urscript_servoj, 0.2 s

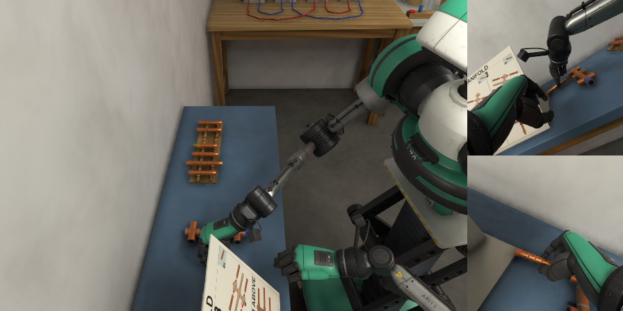R joints 41 11 -51 84 2 -62 69, 592 29 27, 19 29 -94, 97 -18 15, 4, tips 15 33 124, 16 58 125, 7 45 63, -10 42 56, -22 42 51. L joints 12 57 -52 136 -28 -50 81, 414 95 76, 51 -21 -83, -82 16 -55, 13, tips 15 -27 124, 15 -67 125, 6 -44 74, -10 -40 66, -21 -39 60. Torso joints 286. Base. Camera 570 479 837, -8 -72 -69, -99 15 -3
servoj([0.7105, 0.1976, -0.8890, 1.4615, 0.0359, -1.0771, 1.2087]) # right
rq_move(245) # right
set_thumb([0.015, 0.033, 0.124]) # right
set_index([0.016, 0.058, 0.125]) # right
set_middle([0.007, 0.045, 0.063]) # right
set_ring([-0.010, 0.042, 0.056]) # right
set_little([-0.022, 0.042, 0.051]) # right
servoj([0.2079, 1.0027, -0.9136, 2.3663, -0.4879, -0.8742, 1.4093]) # left
rq_move(221) # left
set_thumb([0.015, -0.027, 0.124]) # left
set_index([0.015, -0.067, 0.125]) # left
set_middle([0.006, -0.044, 0.074]) # left
set_ring([-0.010, -0.040, 0.066]) # left
set_little([-0.021, -0.039, 0.060]) # left
set_torso([0.286])
set_base([0.000, 0.000, 0.0000])

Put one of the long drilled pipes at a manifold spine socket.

servoj([0.6924, 0.2159, -0.8791, 1.4797, 0.0422, -1.0461, 1.2155]) # right
rq_move(255) # right
set_thumb([0.016, 0.046, 0.120]) # right
set_index([0.018, 0.047, 0.121]) # right
set_ring([-0.011, 0.042, 0.056]) # right
set_little([-0.022, 0.042, 0.050]) # right
servoj([0.2080, 1.0021, -0.9140, 2.3666, -0.4882, -0.8751, 1.4085]) # left
rq_move(219) # left
set_thumb([0.015, -0.027, 0.125]) # left
